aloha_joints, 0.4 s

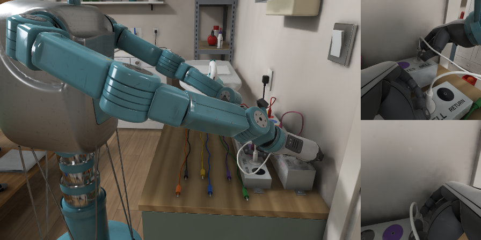R joints 82 33 -98 61 -138 18 -70, 725 -196 77, 35 62 -70, 88 -48 1, 2, tips 18 34 107, 19 57 108, 7 45 63. L joints 72 -6 -83 35 93 -23 24, 618 -145 41, -14 -66 -73, -97 23 -2, 0, tips 17 -39 104, 19 -53 106, 6 -45 63. Torso joints 301. Base. Camera 445 -842 436, -7 93 -37, 100 7 0
[1.253, -0.109, -1.444, 0.612, 1.630, -0.399, 0.426, 0.00, 0.017, -0.039, 0.104, 0.019, -0.053, 0.106, 0.006, -0.045, 0.063, 1.426, 0.580, -1.718, 1.073, -2.406, 0.318, -1.222, 0.02, 0.018, 0.034, 0.107, 0.019, 0.057, 0.108, 0.007, 0.045, 0.063, 0.301, 0.000, 0.000, 0.000]

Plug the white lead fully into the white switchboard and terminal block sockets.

[1.234, -0.132, -1.424, 0.574, 1.649, -0.400, 0.373, 0.00, 0.021, -0.060, 0.091, 0.024, -0.034, 0.092, 0.007, -0.045, 0.063, 1.406, 0.563, -1.722, 1.041, -2.407, 0.301, -1.224, 0.01, 0.021, 0.059, 0.090, 0.024, 0.034, 0.091, 0.007, 0.045, 0.063, 0.300, 0.000, 0.000, 0.000]
